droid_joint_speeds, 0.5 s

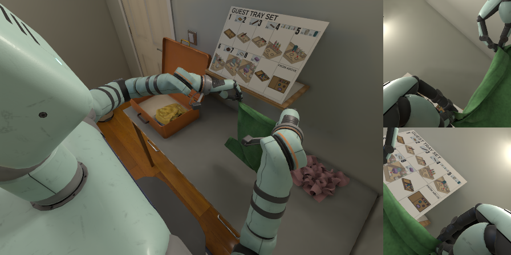R joints 27 2 -10 128 31 -97 37, 492 -100 450, 55 15 -82, 79 21 57, 0, tips 13 38 102, 19 46 104, 7 46 104. L joints 46 52 -39 124 47 -59 60, 495 75 448, 47 -32 -82, -68 47 -57, 0, tips 13 -45 100, 18 -50 106, 4 -35 99. Torso joints 436. Base. Camera 66 -210 836, 42 55 -72, 75 -66 -7

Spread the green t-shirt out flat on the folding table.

[0.00, 0.01, 0.01, 0.00, 0.02, 0.00, -0.01, 1.00, 0.000, 0.000, 0.000, 0.000, 0.000, 0.000, 0.000, 0.000, 0.000, 0.01, -0.02, -0.01, -0.01, 0.00, -0.01, 0.00, 1.00, 0.000, 0.000, 0.000, 0.000, 0.000, 0.000, 0.000, 0.000, 0.000, 0.000, -0.125, 0.166, -0.004]
